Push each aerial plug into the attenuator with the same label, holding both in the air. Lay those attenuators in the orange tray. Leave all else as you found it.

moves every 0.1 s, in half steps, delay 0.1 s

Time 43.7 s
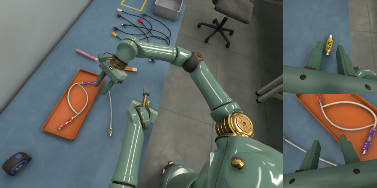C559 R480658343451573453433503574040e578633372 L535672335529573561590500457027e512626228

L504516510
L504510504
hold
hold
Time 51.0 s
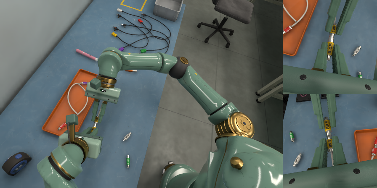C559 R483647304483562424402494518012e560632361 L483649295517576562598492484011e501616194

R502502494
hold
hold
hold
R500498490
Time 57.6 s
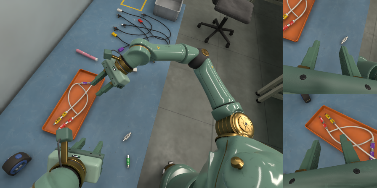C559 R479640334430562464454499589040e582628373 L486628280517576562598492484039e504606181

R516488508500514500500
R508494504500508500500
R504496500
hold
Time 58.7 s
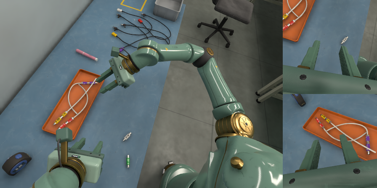C559 R482638336427561470462500593040e587627375 L485628280517576562598492484039e504606181

done
